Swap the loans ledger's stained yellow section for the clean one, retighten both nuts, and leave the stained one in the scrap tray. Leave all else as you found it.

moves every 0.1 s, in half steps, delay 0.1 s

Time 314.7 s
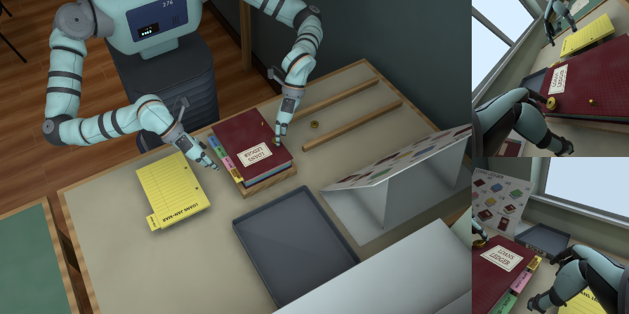C556 R473725403544587524547500412045t513500605i513579605m505536562e370710419 L525733431500600501529499596050t513501605i511411603m505464562e548706523

L493498520i502514503
L485498517i503510502
L477498511i503505501
L474498505i501498500
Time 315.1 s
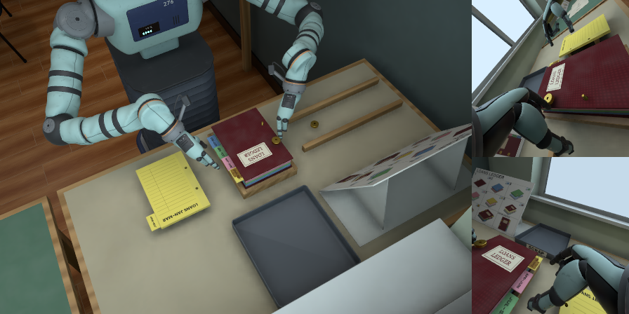C556 R473725404544587524547500412045t513500605i513579605m505536562e370710419 L523733435500600500529500596043t513501605i512427606m505464562e548706526

L472496503i501494500
L474496493i500493499
L481496481i500493499
L497496478
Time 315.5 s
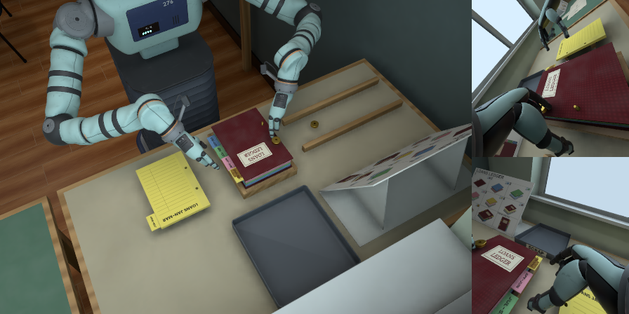C556 R473725404544587524547500412045t513500605i513579605m505536562e370710419 L518733434500600501529499596045t513501605i513423606m505464562e547707523

L511496479
L520496491i499498499
L524498503
L526498505
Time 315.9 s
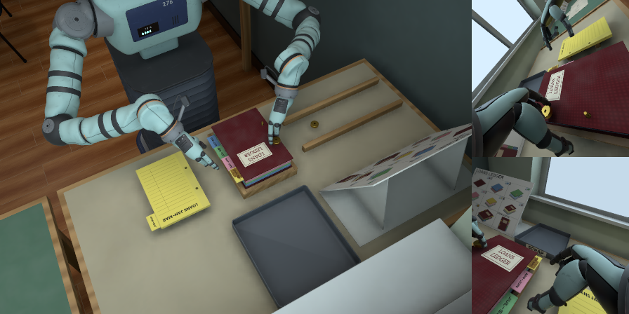C556 R472725404544587524547500412045t513500605i513579605m505536562e370710419 L520733430500600501530499595049t513501605i515415604m505464562e547706521

L526496507i497506501
L523496513i496510502
L515496519i497513503
L505496522i499515504
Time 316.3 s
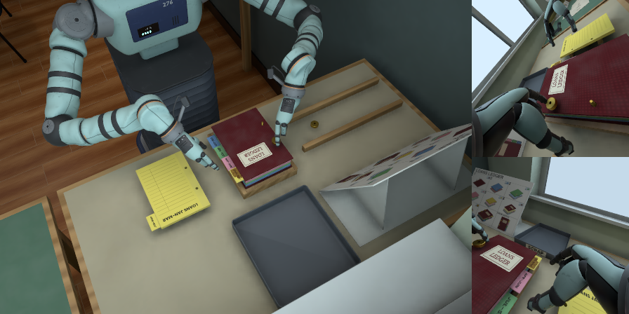C556 R473725403544587524547500412045t513500605i513579605m505536562e370710419 L525733431500600501529499596050t513501605i511412603m505464562e548705523

L495498522i502514503
L485498517i503510502
L478496509
L474498505i501496500
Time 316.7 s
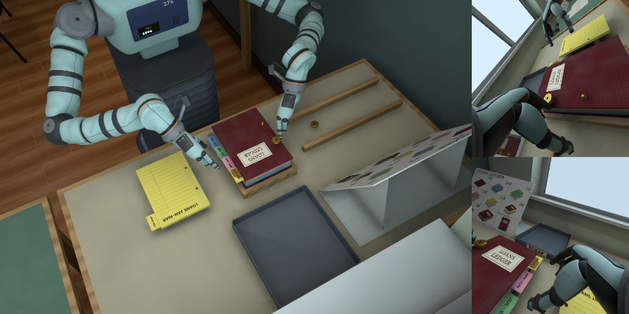C556 R473725404544587523547500412045t513500605i513579605m505536562e370710419 L523733435500600500529500596043t513501605i512427606m505464562e549705526

L472498503i501493499
L476496493i501492499
L481496481i501492499
L495496476i500492498
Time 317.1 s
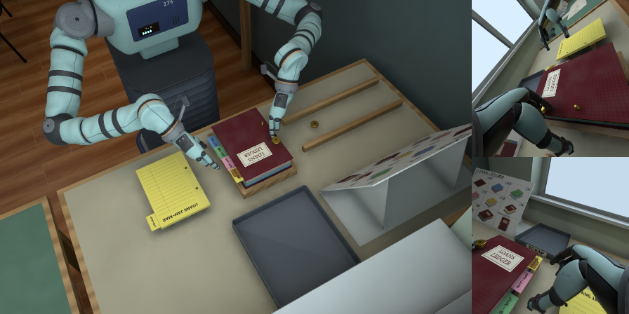C556 R473725404544587523547500412045t513500605i513579605m505536562e370710419 L518733434500600501529499596044t513501605i513424606m505464562e547706523

L511496479i499494498
L520496491
L524496501
L524496505i497502500
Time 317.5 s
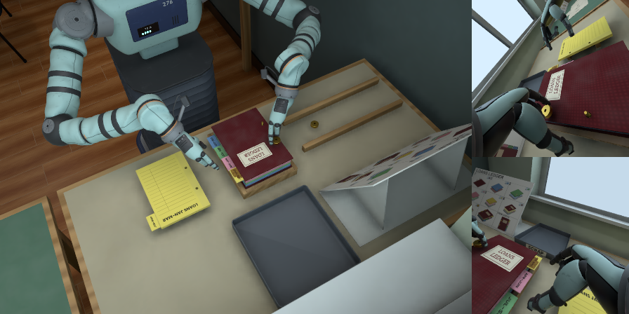C556 R472725404544587524547500412045t513500605i513579605m505536562e370710419 L520733430500600501530499596049t513501605i515414604m505464562e547705521

L524496507i497506501
L521496513i497509502
L515498519i498512503
L505498522i500513503
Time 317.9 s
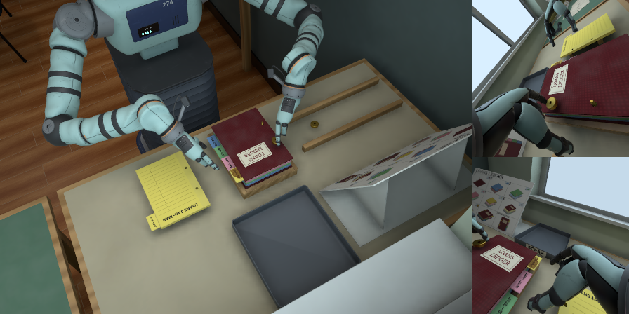C556 R473725403544587524547500412045t513500605i513579605m505536562e370710419 L525733431500600501529499596050t513501605i511412603m505464562e548705523

L493496520i502512503
L483496517i503508502
L477498511e496512500
L472498507i503501501
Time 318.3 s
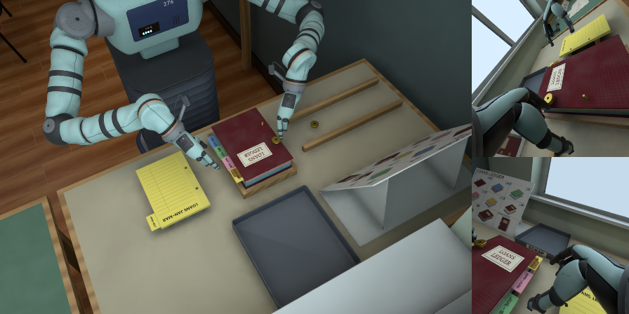C556 R473725404544587524547500412045t513500605i513579605m505536562e370710419 L524733435500600500528500596043t513501605i510426606m505464562e549706526

L472498501i503498500
L474496491i501495499
L479496481i500494499
L489498473i499495499
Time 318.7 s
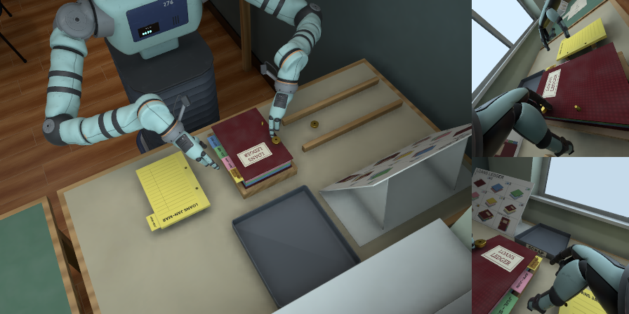C556 R473725404544587524547500412045t513500605i513579605m505536562e370710419 L518733434500600501529499596044t513501605i514424606m505464562e547706522

L498496466
L506496466
L510496469
L507496484
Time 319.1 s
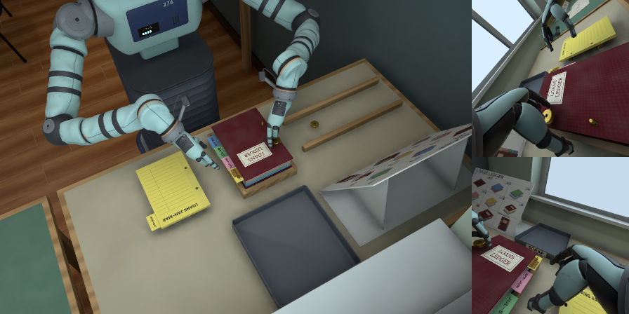C556 R473725404544587524547500412045t513500605i513579605m505536562e371710419 L518733426500600501529499596046t513501605i513420605m505464562e545706516

hold
hold
L491498520498500500500
L486498535
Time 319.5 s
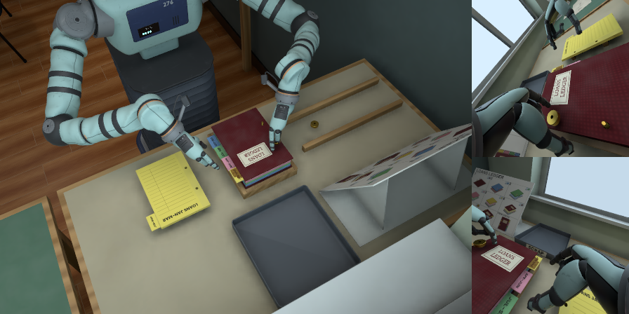C556 R473725404544587524547500412045t513500605i513579605m505536562e370710419 L519733425500600501529499596046t513501605i513420605m505464562e545706517

L496496530498500500500
L511496517
L518496509
L522498507
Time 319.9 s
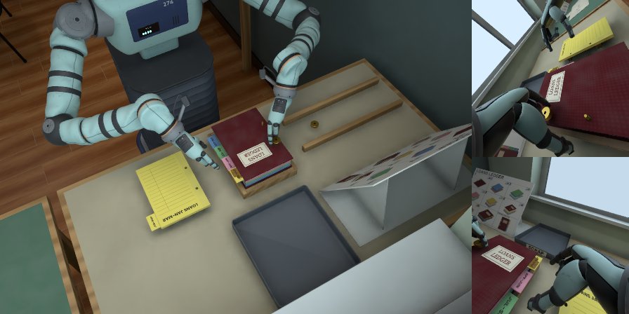C556 R473725404544587524547500412045t513500605i513579605m505536562e370710419 L519733430500600499529501596047t513501605i514418605m505464562e547706521

L524498505500498500500i498504501
L526498507i497508502
L523496513i497512502
L517496519i497516503
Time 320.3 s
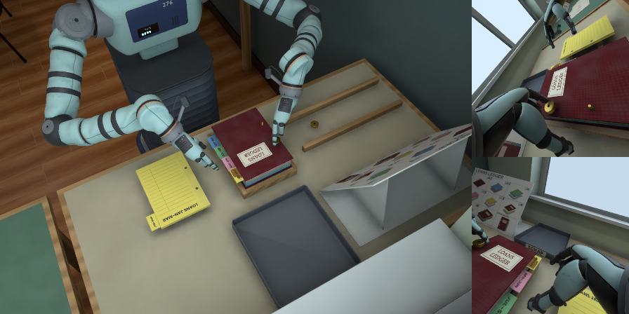C556 R472725403544587524547500412045t513500605i513579605m505536562e370710419 L523733431500600499529501596051t513501605i513409603m505464562e548706523

L505498522i500518503
L493498522i503516503
L483498517i503510501
L478496507i502500500
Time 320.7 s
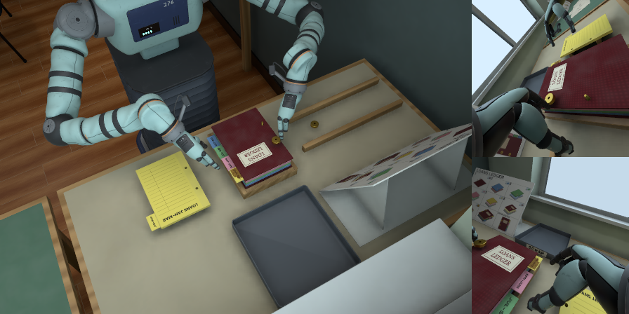C556 R473725404544587523547500412045t513500605i513579605m505536562e370710419 L524733435500600499528501596042t513501605i512427606m505464562e549706527

L476498503i501493500
L474498501i500492500
L474496493i500493499
L479496483i500493499
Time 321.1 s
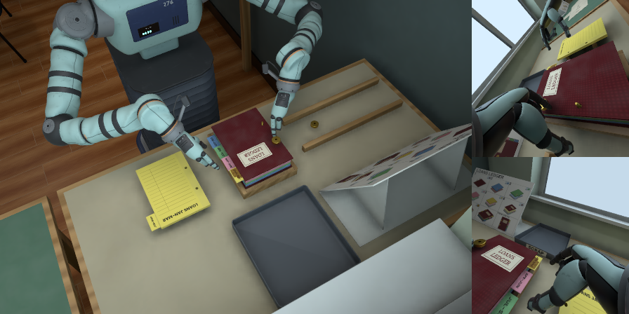C556 R473725404544587524547500412045t513500605i513579605m505536562e370710419 L519733435500600499528501596044t513501605i513425606m505464562e548706525

L495496478i500495499
L511496479i500499500
L520496491
L524496501
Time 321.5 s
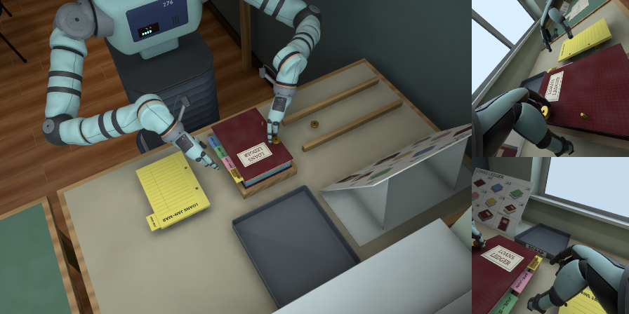C556 R472725404544587524547500412045t513500605i513579605m505536562e370710419 L519733431499600500529501596047t513501605i515419606m505464562e547706521

L526496505e498504504
L526496507i496507501
L523498513i497511502
L517498519i497515502
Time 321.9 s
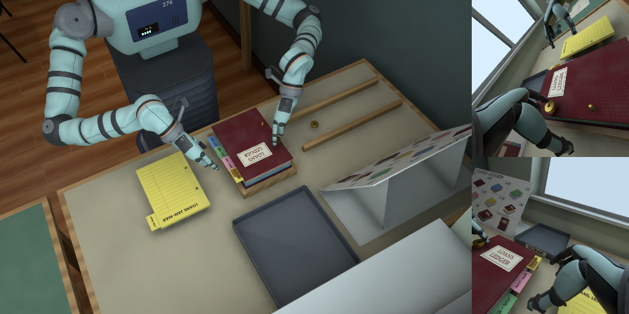C556 R472725403544587524547500412045t513500605i513579605m505536562e370710419 L523733431500600500529501596051t513501605i513410603m505464562e548706523

L505496524i500516503
L493498524i502516502
L483498517
L478496509i502502501
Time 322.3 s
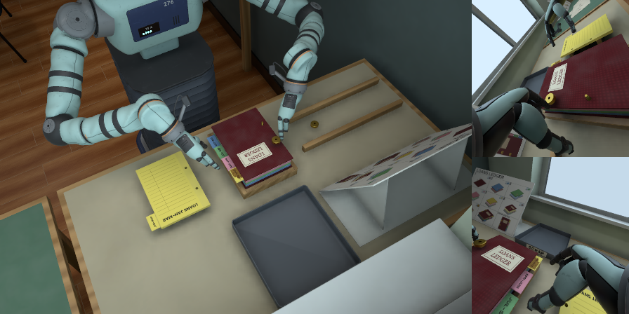C556 R473725404544587523547500412045t513500605i513579605m505536562e370710419 L524733435500600499528501596043t513501605i511427605m505464562e549706526

L474498505i501494500
L474498503i501493500
L476496493i500493499
L481496481i500494499
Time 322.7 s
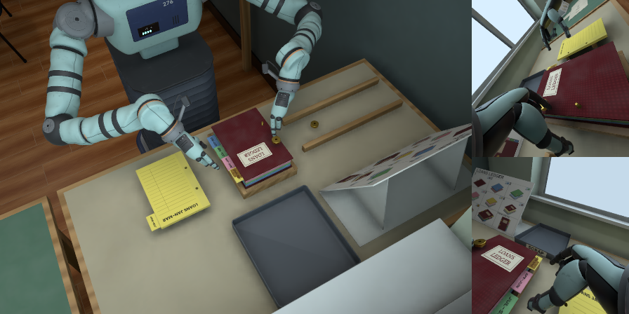C556 R473725404544587524547500412045t513500605i513579605m505536562e370710419 L519733435500600499528501596044t513501605i513424606m505464562e548706525

L495496476
L511496481
L520496491i499498500
L524496501
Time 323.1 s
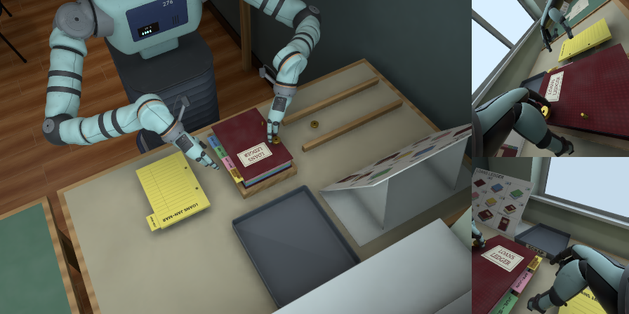C556 R472725404544587524547500412045t513500605i513579605m505536562e370710419 L519732431499600500529501596047t513501605i515419605m505464562e547706521

L526498505
L526498507i497506501
L523496513i497510502
L515496519i497513503
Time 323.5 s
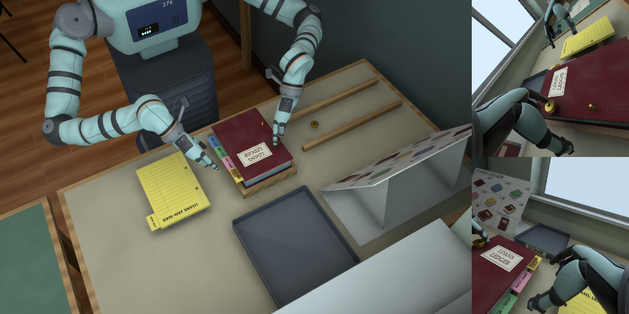C556 R472725403544587524547500412045t513500605i513579605m505536562e370710419 L524732431500600499529501596051t513501605i513410603m505464562e548705523

L505498524i500515503
L493498522i502515503
L483498517i503511502
L477498511i503506501
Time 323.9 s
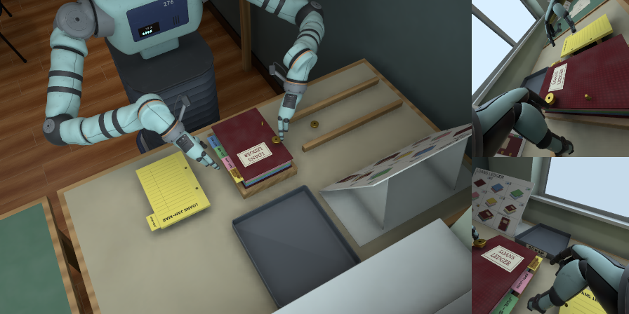C556 R473725404544587524547500412045t513500605i513579605m505536562e370710419 L525732435500600499528501596044t513501605i510425606m505464562e549705526

L474496505i502497500
L474496501i501494499
L476496493i500493499
L481496483i500493499
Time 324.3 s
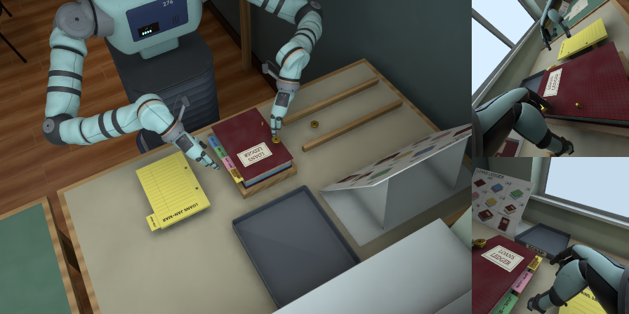C556 R473725404544587524547500412045t513500605i513579605m505536562e370710419 L519732435500600499528501596044t513501605i513425606m505464562e548706525

L495498478
L511498479
L520496491
L524496501i498500500
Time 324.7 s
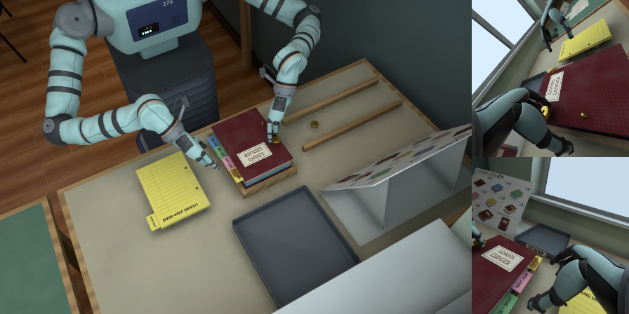C556 R472725404544587524547500412045t513500605i513579605m505536562e370710419 L519732431499600500529501596047t513501605i515419605m505464562e547706521

L526496505
L526496507i497506501e500506506
L523498513i497511502
L515498519i497514502
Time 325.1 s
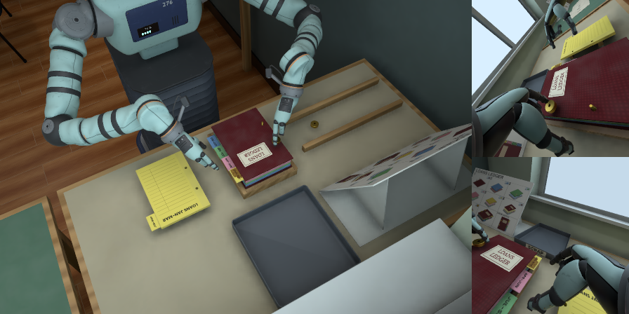C556 R472726403544587524547500412045t513500605i513579605m505536562e370710419 L524732431499600499529501596051t513501605i513410603m505464562e548706523

L505496524i499515503
L493498522i501513502
L483498515i502505501
L478498509i502499500
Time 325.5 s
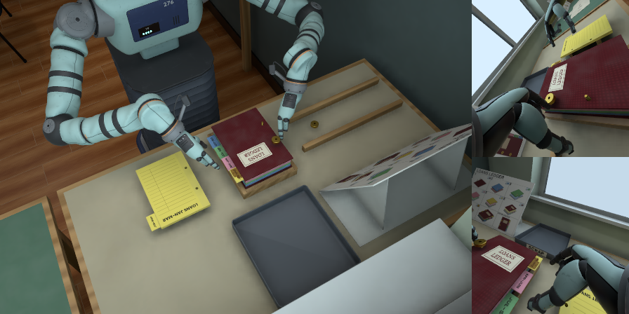C556 R473725404544587523547500412045t513500605i513579605m505536562e370710419 L524732435500600499528501596043t513501605i511426606m505464562e549706526

L476498505i501495500
L474496503i501493500
L474496493i501492499
L481496481i500493499
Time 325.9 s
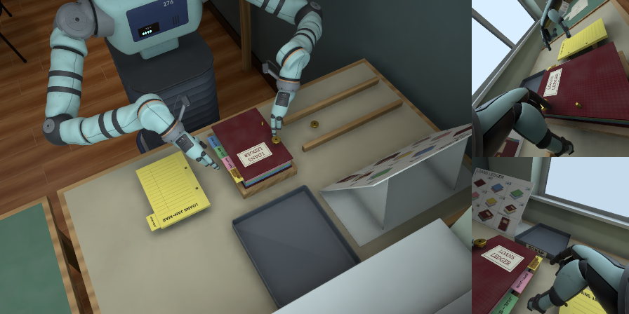C556 R473725404544587524547500412045t513500605i513579605m505536562e371710419 L519732435500600499528501596045t513501605i513423606m505464562e548706525

L495498476
L511498479i499500500
L520496491
L522496503i499503500
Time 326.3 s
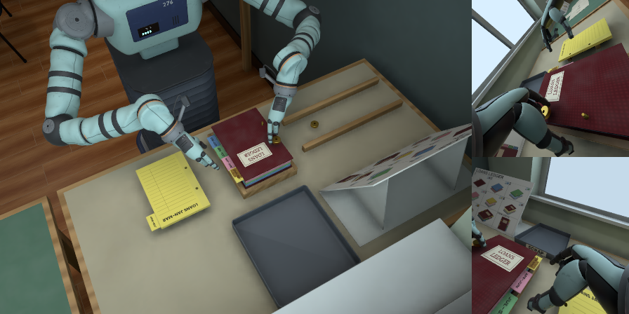C556 R473725404544587524547500412045t513500605i513579605m505536562e370710419 L519732430500600500529501596048t513501605i513417605m505464562e547706521

L522498507i499505501
L522498509i499508501
L519498513i500511502
L513498517i501512502
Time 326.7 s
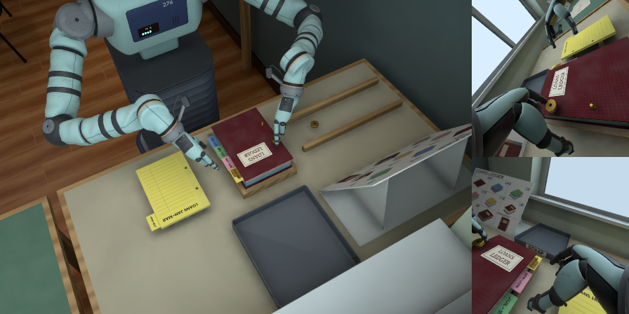C556 R473725404544587524547500412045t513500605i513579605m505536562e370710419 L524732431500600499529501596049t513501605i511414604m505464562e548705523

L503498520i503511502
L493498520i503507501
L485498515
L478498509i500498500
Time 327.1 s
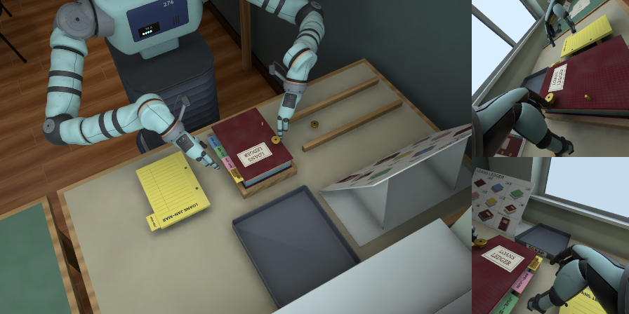C556 R473725404544587524547500412045t513500605i513579605m505536562e370710419 L524732435500600499528501596043t513501605i513426606m505464562e549705526

L474498505i499495500
L474496505i499493500
L484496503i500492499
L494496500i500494499
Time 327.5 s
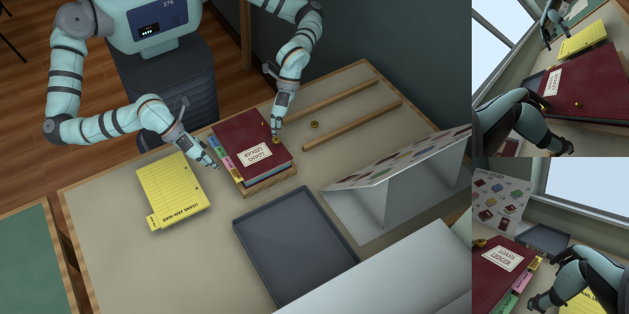C556 R473725404544587524547500412045t513500605i513579605m505536562e370710419 L519732436500600499528501596045t513501605i513422606m505464562e549706526

hold
Li499497499
hold
hold
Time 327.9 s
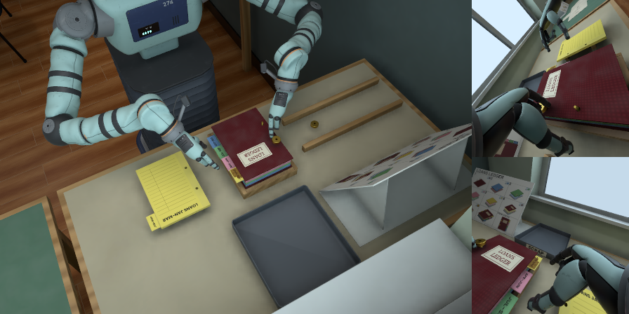C556 R473725404544587524547500412045t513500605i513579605m505536562e370710419 L519732436500600499529501596047t513501605i514419605m505464562e549706526

hold
hold
L492498490i498499500
L485498479
